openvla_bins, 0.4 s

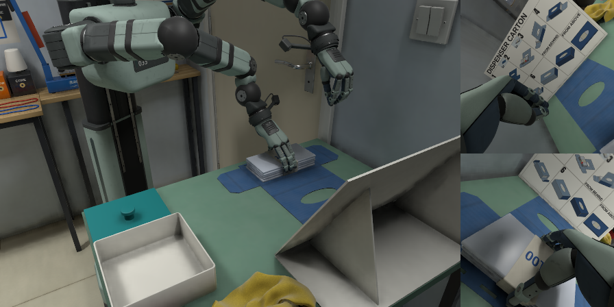R 144 13 973, 21 80 56, 49 41 -77, 81, tips 12 -14 102, 18 91 103, 3 90 104, -10 90 102. L 240 -126 820, 5 87 49, -48 -41 78, 0, tips 12 -35 104, 18 -43 106, 3 -41 105, -10 -42 102. Base. Camera 516, -4 -87 -48

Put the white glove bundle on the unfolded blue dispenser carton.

128 128 128 128 128 128 255 128 109 123 129 140 124 128 133 126 127 133 127 128 128 128 128 128 128 0 128 128 128 128 128 128 128 128 128 128 128 128 128 128 128
